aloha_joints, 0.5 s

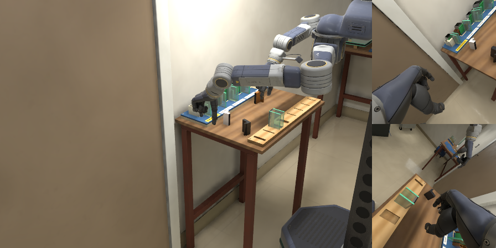R joints 8 79 -95 96 73 -49 -2, 367 142 143, 11 -1 -99, -1 100 -1, 31, tips 15 15 124, 15 78 125, 6 43 74, -10 40 66, -21 39 59. L joints 103 89 -96 83 115 -55 -45, 389 539 180, 0 0 -100, -96 26 0, 43, tips 15 -7 125, 15 -86 125, 6 -43 74, -10 -40 66, -21 -39 59. Torso joints 644. Base. Camera -464 1627 880, 59 -66 -46, -76 -65 -3
[1.794, 1.552, -1.679, 1.445, 2.004, -0.954, -0.779, 0.45, 0.015, -0.007, 0.125, 0.015, -0.086, 0.125, 0.006, -0.043, 0.074, -0.010, -0.040, 0.066, -0.021, -0.039, 0.059, 0.144, 1.373, -1.659, 1.671, 1.274, -0.863, -0.036, 0.32, 0.015, 0.015, 0.124, 0.015, 0.078, 0.125, 0.006, 0.043, 0.074, -0.010, 0.040, 0.066, -0.021, 0.039, 0.059, 0.644, 0.000, 0.000, 0.000]

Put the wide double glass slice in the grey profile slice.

[1.793, 1.552, -1.680, 1.446, 2.003, -0.952, -0.777, 0.45, 0.015, -0.007, 0.125, 0.015, -0.087, 0.126, 0.006, -0.043, 0.074, -0.010, -0.040, 0.066, -0.021, -0.040, 0.059, 0.012, 1.317, -1.713, 1.778, 1.014, -0.893, 0.291, 0.32, 0.015, 0.015, 0.124, 0.015, 0.079, 0.125, 0.006, 0.043, 0.074, -0.010, 0.040, 0.066, -0.021, 0.039, 0.059, 0.644, 0.000, 0.000, 0.000]
